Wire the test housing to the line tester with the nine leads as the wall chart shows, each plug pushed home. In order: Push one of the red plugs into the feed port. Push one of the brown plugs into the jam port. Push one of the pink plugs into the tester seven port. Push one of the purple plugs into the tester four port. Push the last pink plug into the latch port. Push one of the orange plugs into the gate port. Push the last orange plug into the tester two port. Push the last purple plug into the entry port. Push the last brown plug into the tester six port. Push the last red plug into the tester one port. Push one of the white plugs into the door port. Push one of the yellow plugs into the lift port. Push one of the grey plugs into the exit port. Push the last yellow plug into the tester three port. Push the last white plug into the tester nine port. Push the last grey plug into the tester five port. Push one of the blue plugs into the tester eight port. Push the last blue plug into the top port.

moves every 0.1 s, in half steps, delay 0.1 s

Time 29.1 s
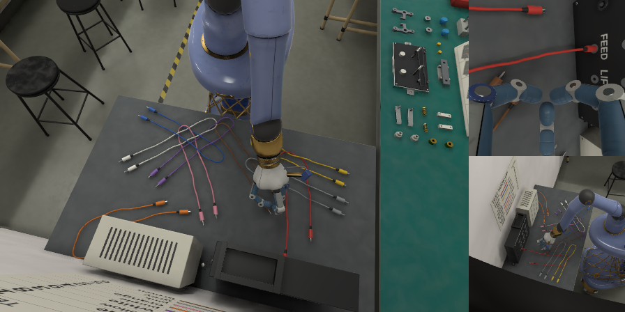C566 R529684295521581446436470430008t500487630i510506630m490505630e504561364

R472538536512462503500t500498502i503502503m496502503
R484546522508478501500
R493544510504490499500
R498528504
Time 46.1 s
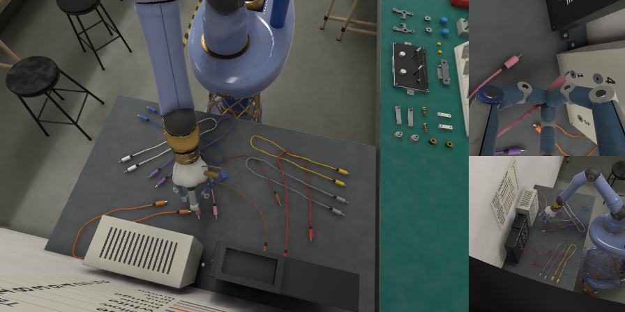C566 R477672293506584447417474450000t500492633i505503630m492506633e473554376

R501448502498532501500
R501450502497538502500t500512491i489493491m516489486
R499454496497540502500t500514490i487492489m517488484
R495462489497538502500t500515488i486491487m519487482
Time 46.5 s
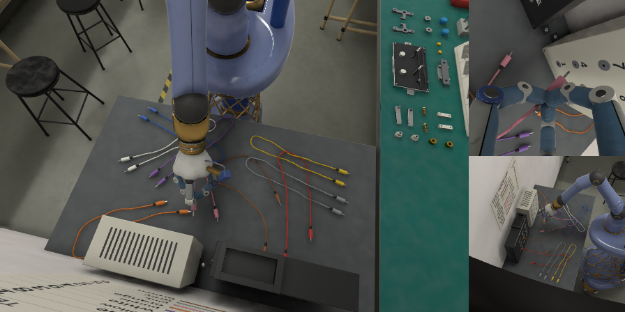C566 R477662294493583445409473470000t500492633i505503630m492506633e485548379

R491480474497528502500i485491487
R489498461498518501500
R486510461t500514489i487492489m517488484
R488510467t500511492i490494492m514490488
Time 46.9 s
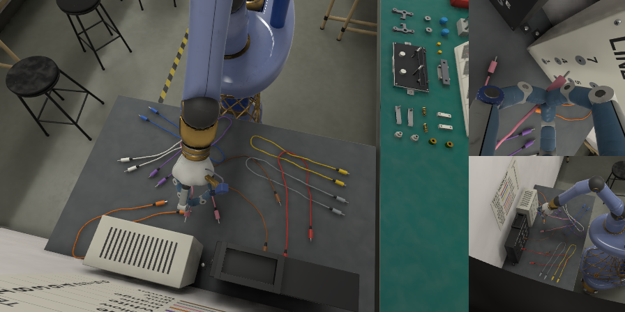C566 R475659288483583446405473487000t500492633i505503630m493506634e498548378

R493506480
Rm514490487
hold
hold
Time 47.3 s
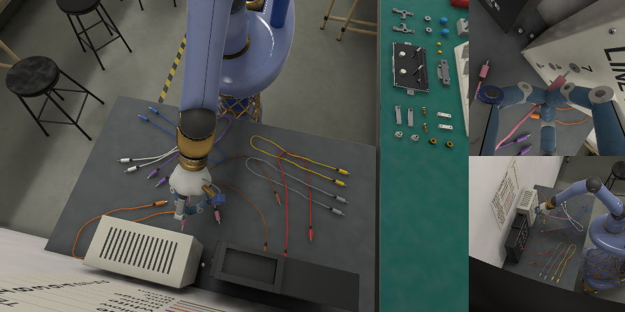C566 R474660284483583446405472487000t500492634i505503631m493506634e497551374

R496500498500502500500
R492500493502504499500
R495500489
R496500491
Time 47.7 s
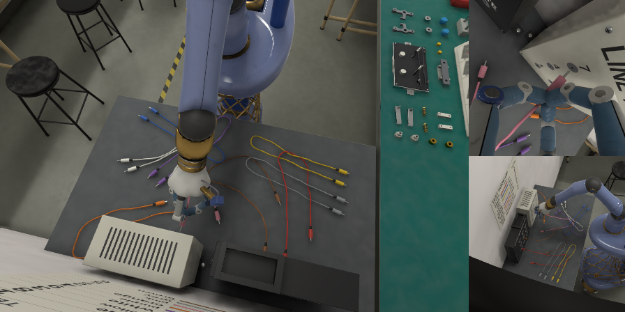C566 R473660283482583447404473489000t500492634i505503631m493506634e497551373

R500500493
R500500493
R499498491
R497498492
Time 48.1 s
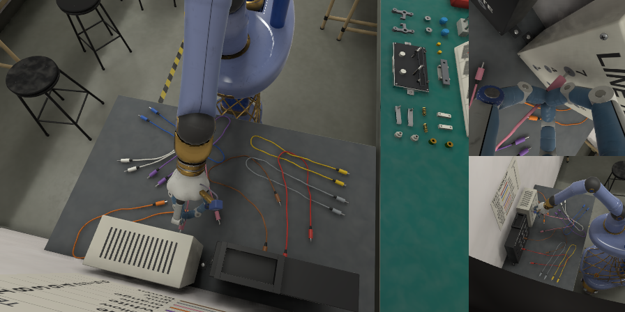C566 R473660281482583447404473489000t500492634i505503631m493506634e496552372

hold
Rt500513490i488493490m516489485
Rt500514489i487492488m518488483
Rt500515487i485491486m519487481
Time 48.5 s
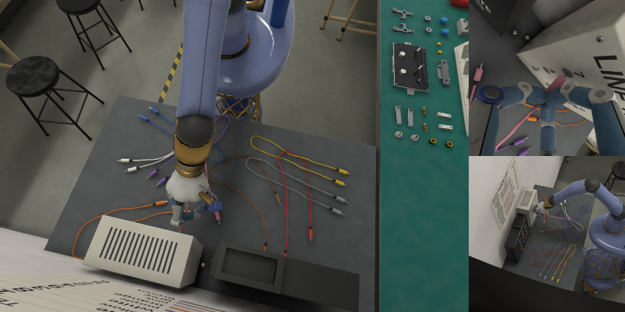C566 R472660281482583447404473489000t500492634i505503631m493506634e496553372

R499500498498500501500
R499500498488496504500t500515488
R500500500476494508500
R500500500470494510500t500514489i487492488m517488483e567510493
R500500497470494510500t500512491i489493491m515489487
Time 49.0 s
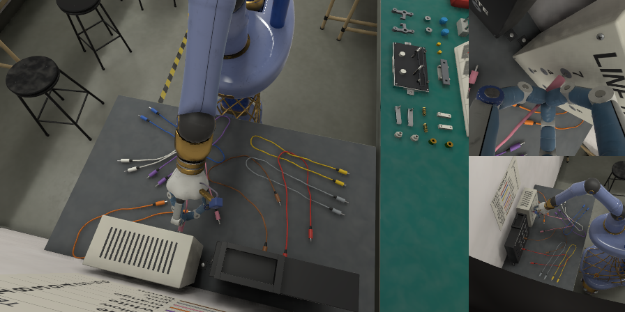C566 R472660281482577440406469489000t500492634i505503631m493506634e500553372

R497498492482496506500t500514490i487492489m517488485e539516489
R495498486492498503500t500515488i486491487m518488482
R495498484i485491486m519487481
R496498481
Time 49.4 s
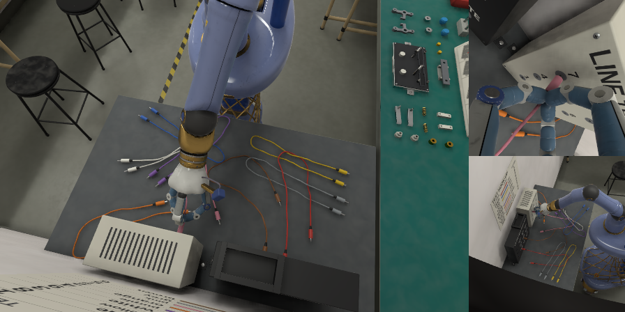C566 R472660279481567429407463491000t500492634i505503631m492506634e508556370

Rt500516488
R499500488
hold
hold
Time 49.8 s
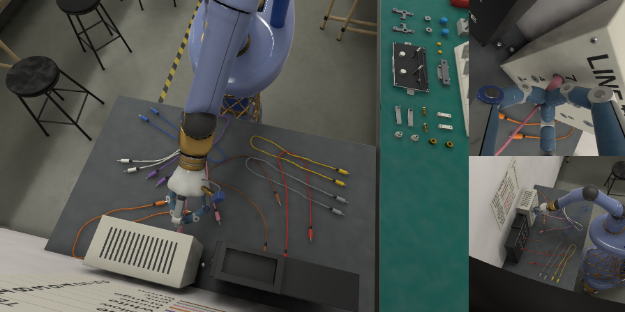C566 R472660278480567429408463491000t500492634i505503631m492506634e508556369

hold
hold
hold
R498500494t500515488m519487482
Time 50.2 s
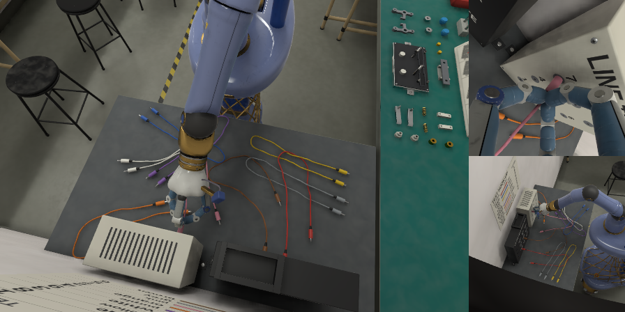C566 R472660278480567429408463491000t500492634i505503631m492506634e508556369

R499500496t500509491i492495491m513491487
R499500498t500496498i504502498m500499495
R500498500t500488499i513507501m490505498
R501496504t500486501i514508503m488506500
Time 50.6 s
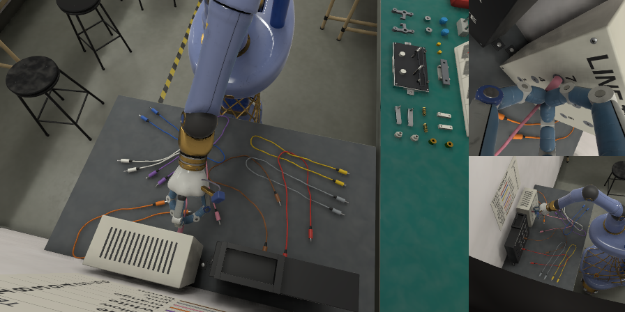C566 R472660278480567428407463491001t500491632i505503630m492506633e508556369

R501494509t500489501m488506502
R503490510t500496500m495503501
R503486515m499501500
R507476527
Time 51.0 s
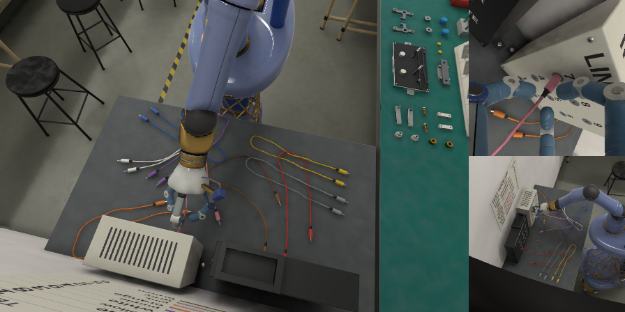C566 R472659279480567428407463491029t500477633i519510633m480511633e509555371

R507466537500504497500t500505500i497499500m502498500
R502470543499516488500t500506500i495498500m504497500
R494482546498530477500
R487494547497544465500t500503500i496498500m504498500
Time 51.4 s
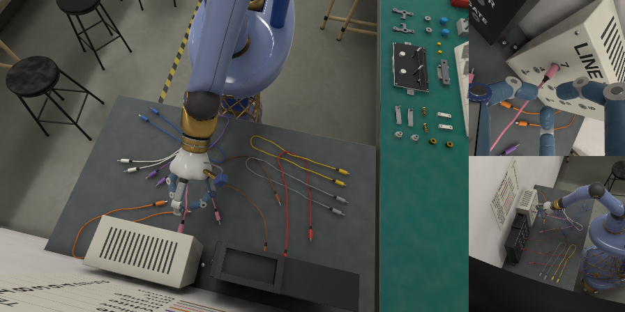C566 R473653287480567429406467496024t500481633i517510633m482510633e509549379

R481504546495556456500t500501499i497498498m503499498
R473516544492570449500t500505497i492495495m508495495
R468524541490580445500t500500499i498499499m501499499
R462528540489584444500t500504498i495497497m505497497
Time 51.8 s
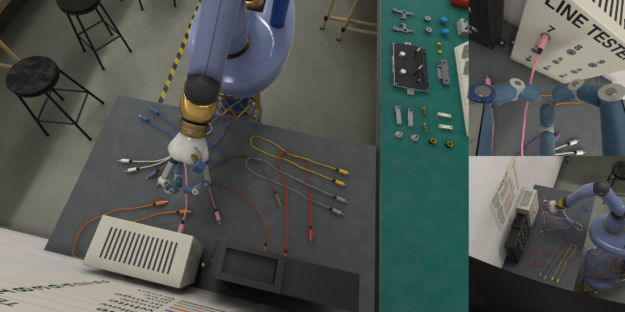C566 R469654297474572435407498536014t500485631i512507631m487508631e507545384

R461530541486588443500t500498502i504502503m498501503
R463530542483588446500t500499502m498501503e497506490
R465532543482590449500i504502503
R463536542482590451500
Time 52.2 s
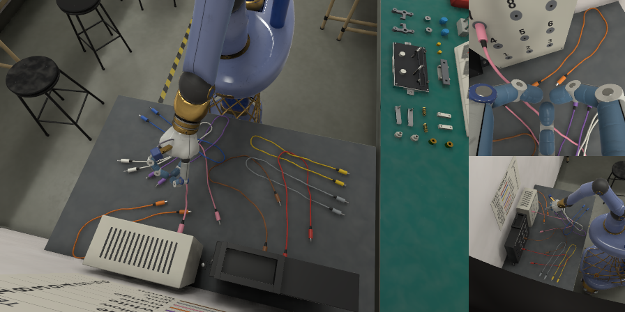C566 R462660306467578446454537581012t500485632i512507632m488507632e505546382

R463540542480590453500
R465548540479588458500
R468554538482580461500e446516473
R477560529486562471500e427520471
